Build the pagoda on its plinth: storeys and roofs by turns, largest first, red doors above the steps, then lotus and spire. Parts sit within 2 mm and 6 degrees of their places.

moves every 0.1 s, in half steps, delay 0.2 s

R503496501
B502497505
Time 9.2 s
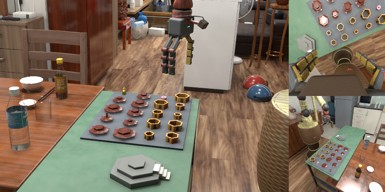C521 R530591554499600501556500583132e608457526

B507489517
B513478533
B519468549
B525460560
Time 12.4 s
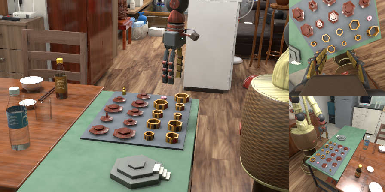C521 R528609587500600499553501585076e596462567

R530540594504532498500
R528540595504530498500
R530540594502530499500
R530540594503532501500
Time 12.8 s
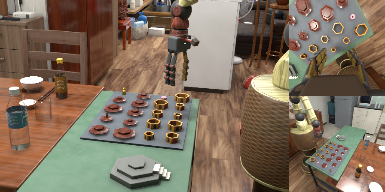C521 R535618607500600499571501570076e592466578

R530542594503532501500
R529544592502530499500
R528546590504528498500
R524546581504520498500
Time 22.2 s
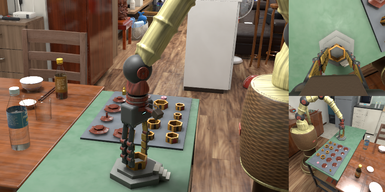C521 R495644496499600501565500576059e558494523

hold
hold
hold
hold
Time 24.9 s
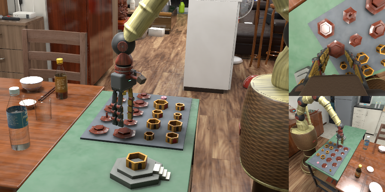C521 R482641558500600500558500582061e553493557

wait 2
R503504497
R505516491
R505528491
R503534497501500502500
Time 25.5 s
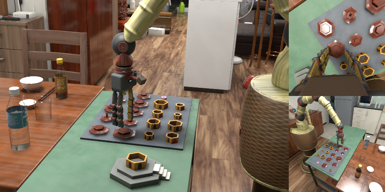C521 R482642558500600500558500582061e552493557

R503528501
R503518501
R501506502
hold
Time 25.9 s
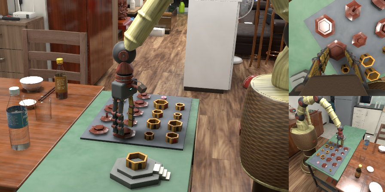C521 R483649557500600501558500582061e550497556

hold
R503496501500500500476
hold
hold
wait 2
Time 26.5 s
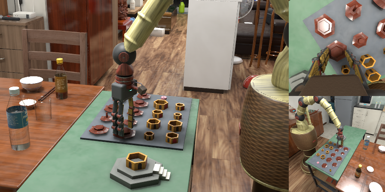C521 R483650557500600501558500582061e549498556

hold
hold
hold
hold
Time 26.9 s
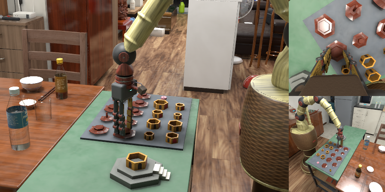C521 R483650557500600501558500582045e549498556

R501496502500500500492
hold
hold
hold
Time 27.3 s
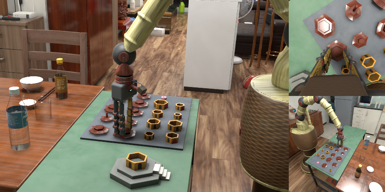C521 R483650557500600501558500582044e549498556

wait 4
R503496501
R504496500
hold
hold
hold
R503486501
R503474497
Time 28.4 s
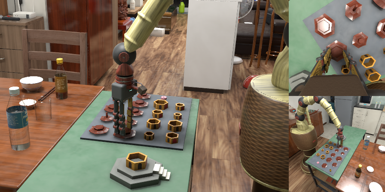C521 R483649557500600501558500582044e549498556

R506464478
R512462453500502500500
R518462427500504500500
R522462410500504500500
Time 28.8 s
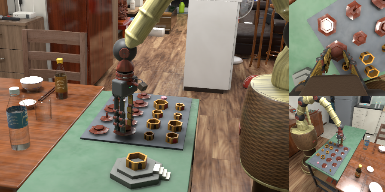C521 R483645554499600501558500581044e551495555

R523464403500504500500
R524468400498506501500
R523470398497506499500
R523472398497506499500
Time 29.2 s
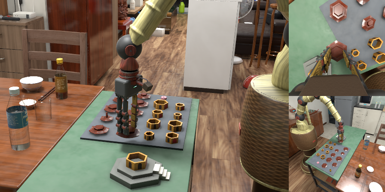C521 R488638534499600502561499580044e557489545

R523474396497506499500
R523478398499506498500
R520484406
R519492418498502501500
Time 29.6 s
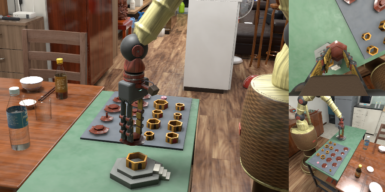C521 R492632512499600501564500577044e561486534

R513500444
R509506470
R505506491
hold
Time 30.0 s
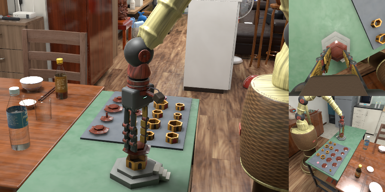C521 R495632496499600501565500576044e564487525

hold
hold
hold
hold
hold
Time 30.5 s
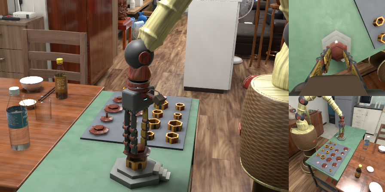C521 R495633496499600500565500576044e563487525

R501508502
R501518502
R503520501
R502512499
R503506501
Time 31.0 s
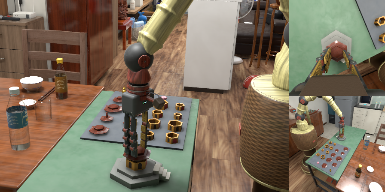C521 R495636496499600501565500576044e562489524

hold
R503500503
R503500501500500500510
R503500501
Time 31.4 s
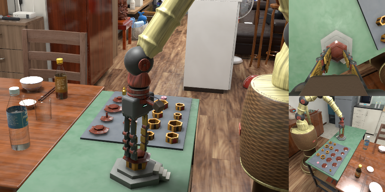C521 R495638495499600501565500576044e561490524

hold
hold
hold
hold
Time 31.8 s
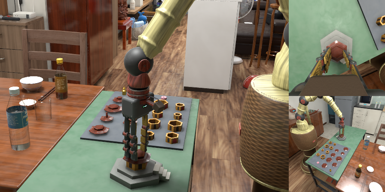C521 R495638495499600501565500576044e561491524

hold
hold
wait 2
R502486504
R503476507
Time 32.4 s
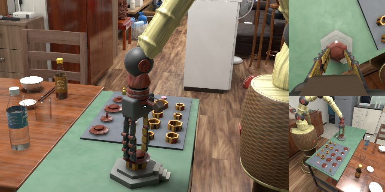C521 R495638495499600501565500576054e561491524

R507474525
R512478547500502500518
R517484575500506500500
R520488596500508500500
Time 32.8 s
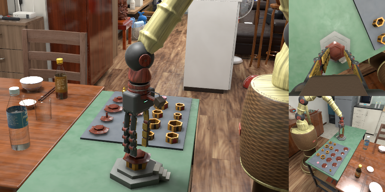C521 R496635499499600501565500576054e563488525

R522494606500510500500
R520494607500512500500
R523498608502514499500
R523498608502514499500
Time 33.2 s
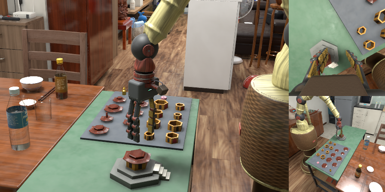C521 R500633519499600500570501571072e565483535

R524498605502512499500
R522500606500512500500
R523500608502514499500
R521500609502514499500
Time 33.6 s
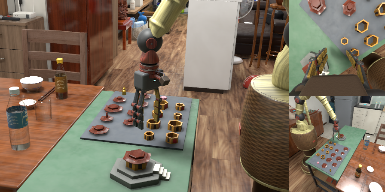C521 R504633541499600500577501564072e567480547

R523500608502512499500
R523500608502512499500
R521500609502512499500
R521500609502514499500
